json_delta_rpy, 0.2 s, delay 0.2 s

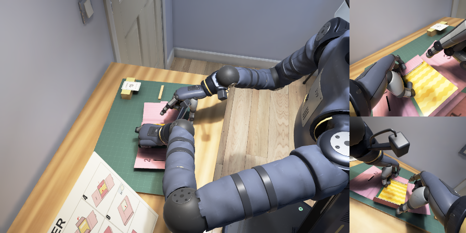R 502 -21 79, 25 35 -90, 93 18 32, 62, tips 16 -5 125, 15 102 125, 6 43 74, -10 40 66, -22 39 60. L 564 61 27, 12 -30 -95, -99 -2 -11, 26, tips 16 -19 107, 16 -75 107, 6 -43 74, -10 -40 66, -21 -39 60. Base. Camera 269 675 872, 22 -64 -73, -95 -32 -1

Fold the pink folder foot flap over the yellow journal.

{"right": {"position": {"x": 15.1, "y": 5.3, "z": -8.2}, "rotation": {"roll": 2.0, "pitch": 5.1, "yaw": 2.0}, "thumb": {"thumb_x": -0.6, "thumb_y": -1.7, "thumb_z": -0.4}}, "left": {"grip": 0.29}}
